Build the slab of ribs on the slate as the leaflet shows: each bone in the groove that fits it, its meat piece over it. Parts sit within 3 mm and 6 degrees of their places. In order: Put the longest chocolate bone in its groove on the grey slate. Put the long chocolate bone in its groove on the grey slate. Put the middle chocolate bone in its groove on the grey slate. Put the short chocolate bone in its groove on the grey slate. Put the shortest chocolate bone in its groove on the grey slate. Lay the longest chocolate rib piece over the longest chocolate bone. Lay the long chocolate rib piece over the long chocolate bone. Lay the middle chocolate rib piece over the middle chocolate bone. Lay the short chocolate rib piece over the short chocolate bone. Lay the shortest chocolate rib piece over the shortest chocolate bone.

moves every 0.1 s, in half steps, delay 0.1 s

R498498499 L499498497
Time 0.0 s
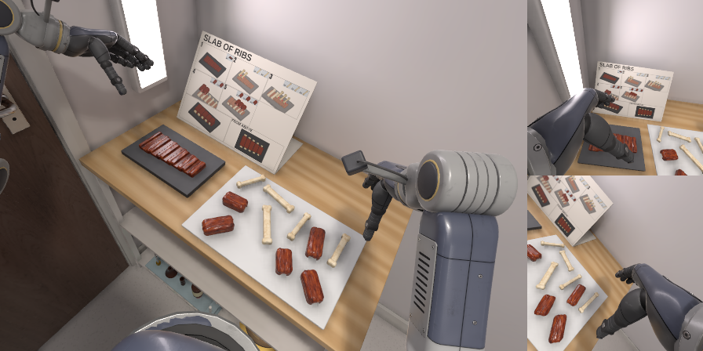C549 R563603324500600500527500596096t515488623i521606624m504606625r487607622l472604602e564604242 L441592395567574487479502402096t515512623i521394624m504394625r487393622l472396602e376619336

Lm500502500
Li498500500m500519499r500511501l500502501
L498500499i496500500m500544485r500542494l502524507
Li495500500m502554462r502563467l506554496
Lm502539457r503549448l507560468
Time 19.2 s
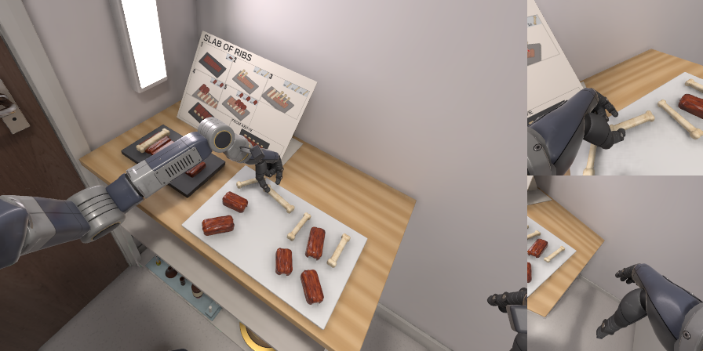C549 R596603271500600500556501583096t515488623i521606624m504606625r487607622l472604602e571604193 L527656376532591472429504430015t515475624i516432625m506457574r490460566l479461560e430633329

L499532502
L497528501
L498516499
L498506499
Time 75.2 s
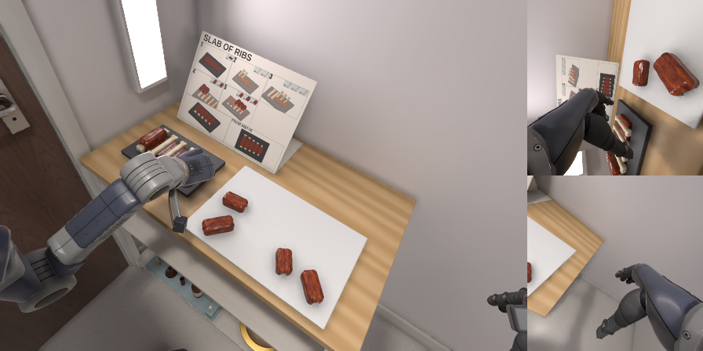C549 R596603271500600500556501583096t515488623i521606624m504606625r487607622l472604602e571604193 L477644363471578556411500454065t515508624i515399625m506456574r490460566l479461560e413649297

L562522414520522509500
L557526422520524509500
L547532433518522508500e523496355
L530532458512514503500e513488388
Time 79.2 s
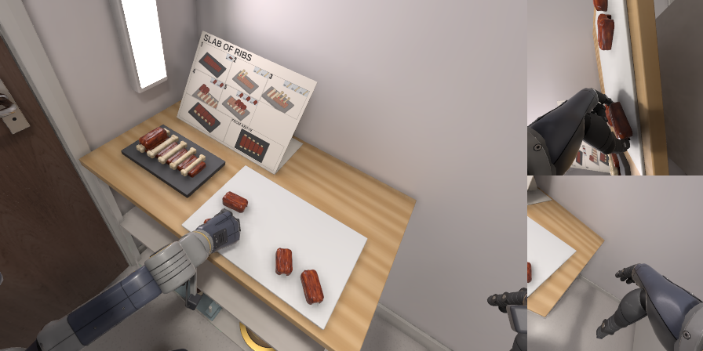C549 R596603271500600500556501583096t515488623i521606624m504606625r487607622l472604602e571604194 L492662344478564573404500471048t516493625i515404626m506456568r490460560l479460554e418648257

L497488501m500500497r500499497l500500498
L497476503
L486458516501496498500
L475444532500490500500i500518502m500499498r499499499l500499499
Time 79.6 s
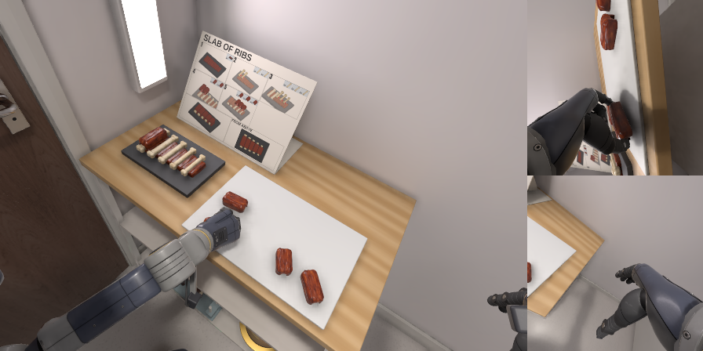C549 R596603271500600500556501583096t515488623i521606624m504606625r487607622l472604602e571604194 L492659344478564573404500472048t516493625i516404626m506456565r490459557l479460552e418648259

L460446550498484499500
L448458567498480499500
L442468577500476500500r500499499l500499499
L440474581500476500500e481496597
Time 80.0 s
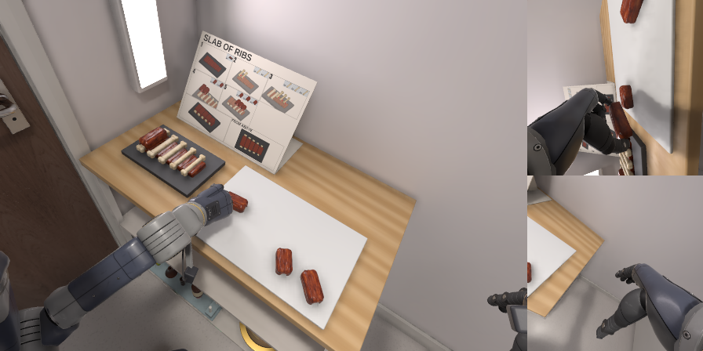C549 R596603271500600500556501583096t515488623i521606624m504606625r487607622l472604602e571604194 L484648355471565570408500461048t516493625i515404626m506455563r490458557l478459551e417651277

L440480581500476500500e482492584
L440484581500476500500e485488572
L440490581500476500500e488486562
L439492582500476500500e488486556
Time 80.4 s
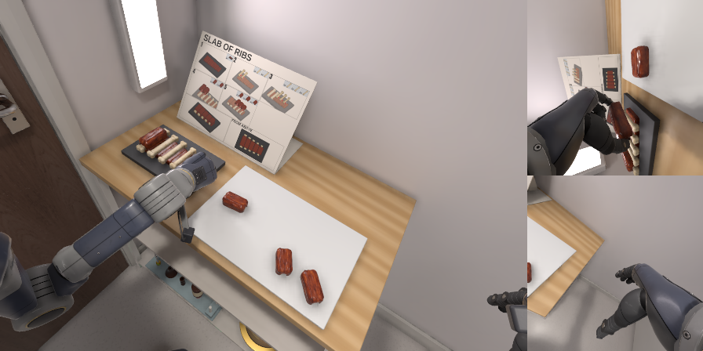C549 R596603271500600500556501583096t515488623i521606624m504606625r487607622l472604602e571604193 L470644375457565563418500443048t516493625i515404626m506455563r490457556l478459551e413649298

L439496582500476500500e487484553
L439498582500476500500e488482552
L439500582502474501500e490480548
L443506580502474501500e493480545
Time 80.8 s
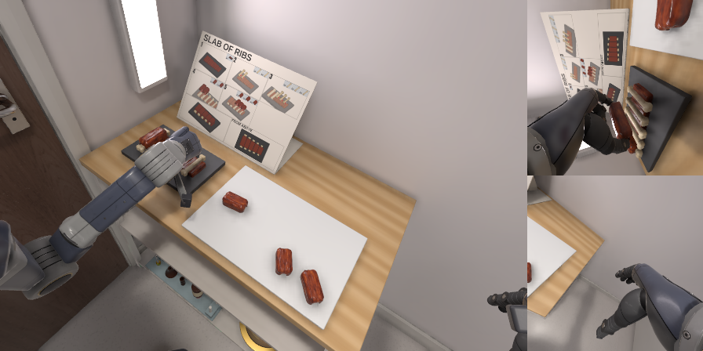C549 R596603271500600500556501583096t515488623i521606624m504606625r487607622l472604602e571604193 L456643394445565553430499428048t516493625i515404626m506455563r490457556l478459551e410645310

L446512572500476500500e495480540
L455516561501478498500e499484532
L473518536503486499500
L488518512
